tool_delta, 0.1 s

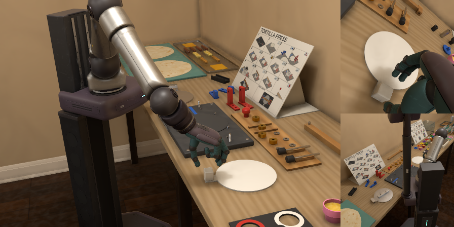R 67 618 1095, 1 100 0, 99 -1 10, 46, tips 15 17 124, 24 77 125, 6 78 126, -10 40 66, -21 39 59. Base. Camera 682, -3 39 92, 100 7 0

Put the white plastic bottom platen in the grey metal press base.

R501501507500500500501t500500500i500501500m500500500r500500500l501499500
